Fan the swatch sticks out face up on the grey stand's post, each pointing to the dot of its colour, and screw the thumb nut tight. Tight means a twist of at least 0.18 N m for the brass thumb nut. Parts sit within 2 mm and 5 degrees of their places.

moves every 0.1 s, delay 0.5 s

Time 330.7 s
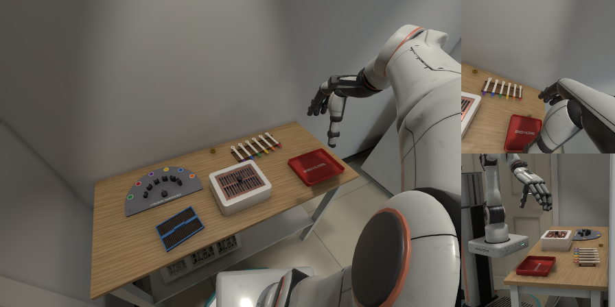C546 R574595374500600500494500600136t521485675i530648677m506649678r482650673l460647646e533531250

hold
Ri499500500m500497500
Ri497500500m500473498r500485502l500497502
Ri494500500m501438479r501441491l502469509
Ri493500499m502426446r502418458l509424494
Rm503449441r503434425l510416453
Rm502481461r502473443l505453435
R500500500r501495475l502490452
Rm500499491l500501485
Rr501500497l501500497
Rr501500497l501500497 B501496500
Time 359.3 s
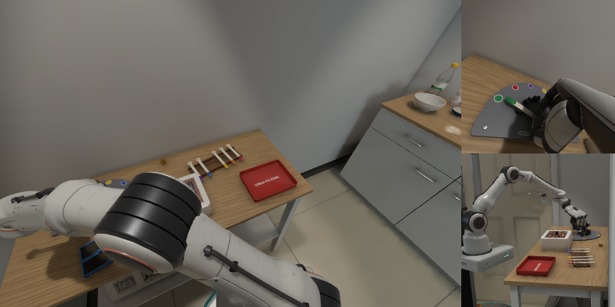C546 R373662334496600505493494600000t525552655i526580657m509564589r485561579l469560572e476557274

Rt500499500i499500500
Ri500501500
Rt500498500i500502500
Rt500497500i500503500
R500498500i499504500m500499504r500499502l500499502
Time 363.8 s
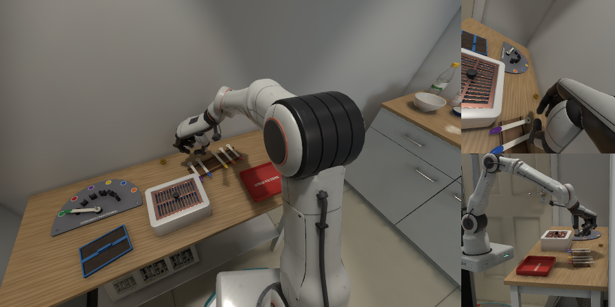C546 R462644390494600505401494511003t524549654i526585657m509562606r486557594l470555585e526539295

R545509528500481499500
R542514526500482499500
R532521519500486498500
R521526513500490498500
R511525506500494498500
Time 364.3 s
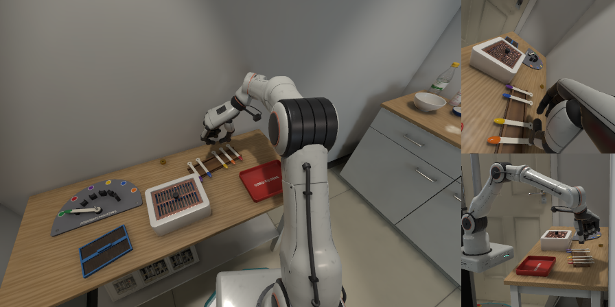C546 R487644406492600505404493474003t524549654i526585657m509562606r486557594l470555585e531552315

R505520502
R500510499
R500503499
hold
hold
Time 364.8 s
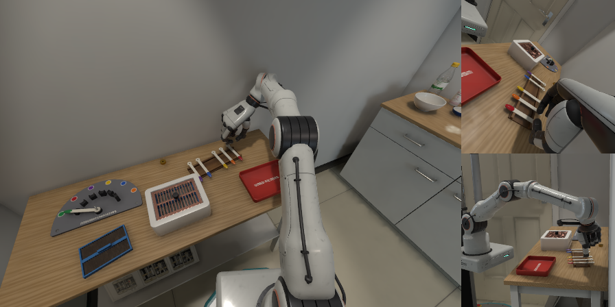C546 R503654417490599503415493449003t524549654i526585657m509562606r486557594l470555585e537574334

hold
hold
hold
R500500498
hold
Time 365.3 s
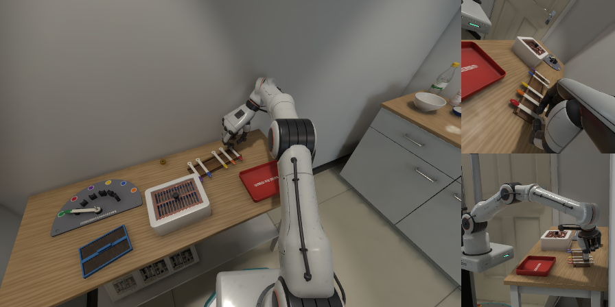C546 R504658418491600503415494448003t524549654i526585657m509562606r486557594l470555585e537577335

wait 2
R493506500500499500500
R486513500
R487514500
R493507500
R497503500
R499502500
hold
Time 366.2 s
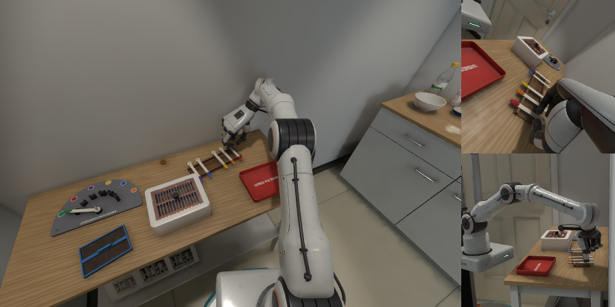C546 R503659418491600503415494448003t524549654i526585657m509562606r486557594l470555585e536577336

hold
Rt500504500i500494499
hold
Rt500504500i500495500
Rt500499500i500499500
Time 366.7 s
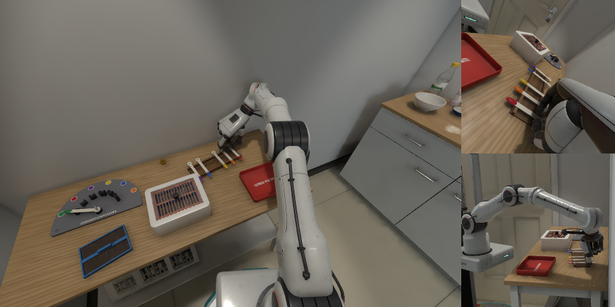C546 R498664418492600503415494447003t524549654i526584657m509562606r486557594l470555585e534579337

Rt501501499i501497498m500500499r500500499l500501499
Rt501505497i501494496m500500495r500500496l501501496
Rt501508497i501492496
R501500499m500500495r500500496l501501496
Rm500500496r500500496l501501496
Ri502491496m500500496r500501496
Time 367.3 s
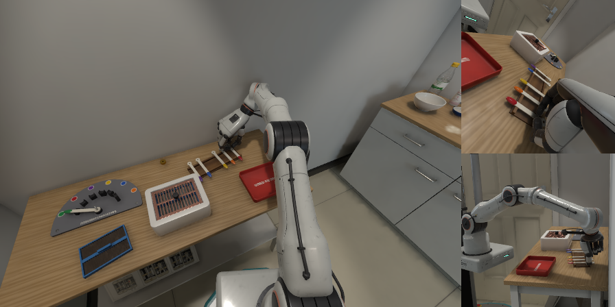C546 R498664418492600503415494447000t524552654i526580657m509562605r486557594l470555585e534579337

Rm500500496r500501496l500501497
Rm500500496r500501496l500501497
R500501499m500500496r500501496l500501497
Rm500500496r500501496l500501497
hold
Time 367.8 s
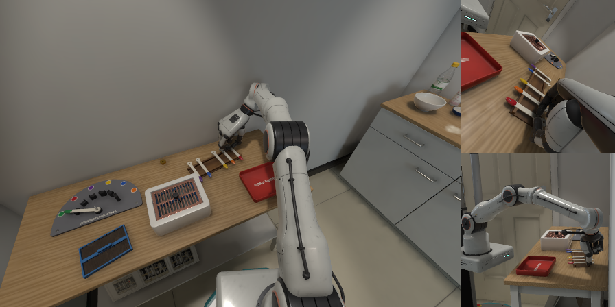C546 R499664418492600503415494447000t524552654i526580657m509562599r486557588l470557579e534579337

R501495499m500501497r499502498l500501498
R501488499
R499478498500502500500
R496470495500505500500t502509496m500501500
R489466490500510500500
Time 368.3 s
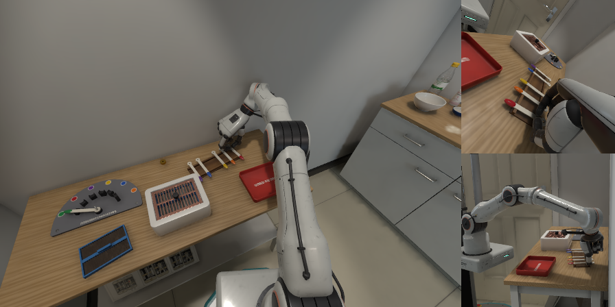C546 R498664418492600503415494447000t524552654i527579657m509562592r486559581l469558574e534579337

R480469484500517500500
R472474479500521500500
R465480474500523501500
R459486470500524501500
R456492468501525501500
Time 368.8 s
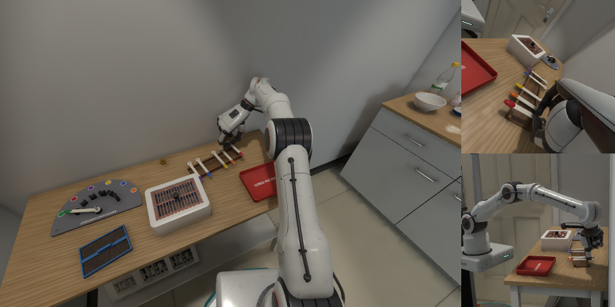C546 R498656417492600503413494451000t524552655i527579657m509563589r485560580l469559572e534574334

R455495467501527501500
R456497467501527501500
R455498467501526501500
R459499470501523501500
R464499474502520500500
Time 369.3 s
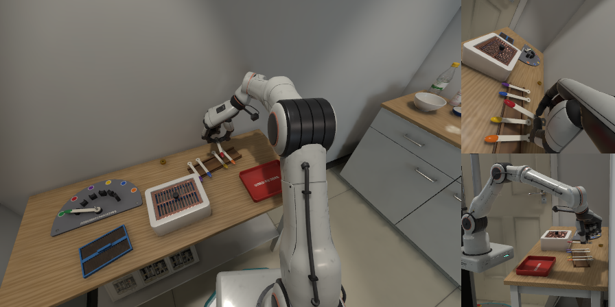C546 R482644406494600505401495488000t524552655i527579657m509564589r485560580l469559572e530551314

R469499478501518500500
R475499481501515501500
R480499485501512501500
R482499487501510500500
R481499487501510500500
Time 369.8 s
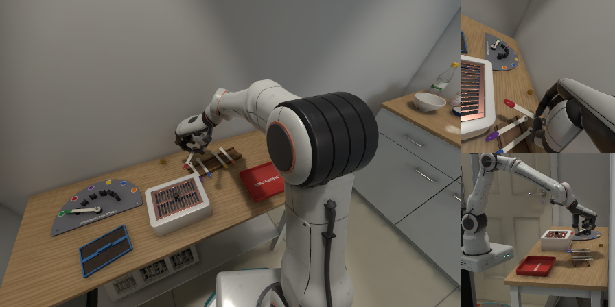C546 R458643389497600507407495536000t524552655i527579657m509564589r485560580l469559572e526537289

R482499487501510500500
R483498488500510500500
R484499488500510500500
R484499489500510500500
R485499489500509500500
